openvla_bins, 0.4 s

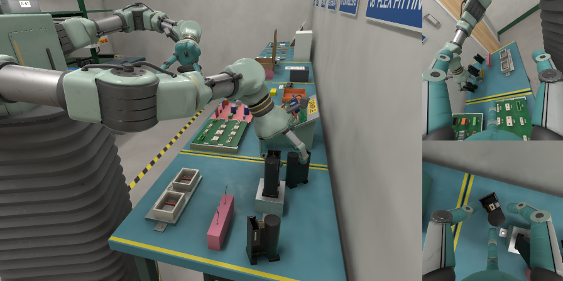R 210 40 666, 56 76 34, -46 62 -63, 59, tips 0 -38 147, 33 19 147, -33 19 147. L -84 -220 795, -3 74 -67, -98 12 17, 142, tips 0 82 147, 71 -41 147, -71 -41 147. Camera 438, -5 -89 -46

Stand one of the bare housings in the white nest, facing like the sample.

132 135 133 128 128 128 107 128 128 128 128 128 128 128 128 128 128 128 128 128 128 128 255 128 128 128 128 128 128 128 128 128
